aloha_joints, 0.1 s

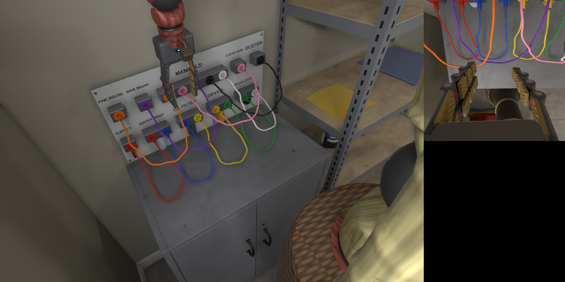R joints -20 10 24 91 -1 49 11, 588 203 391, 10 2 -100, 17 -99 0, 60. Torso joints 464. Base. Camera -45 309 781, 71 -19 -68, -36 -93 -11
[-0.355, 0.183, 0.416, 1.594, -0.022, 0.848, 0.199, 0.46, 0.464, 0.000, 0.000, 0.000]

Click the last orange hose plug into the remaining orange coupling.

[-0.357, 0.167, 0.418, 1.610, -0.020, 0.855, 0.200, 0.46, 0.464, 0.000, 0.000, 0.000]
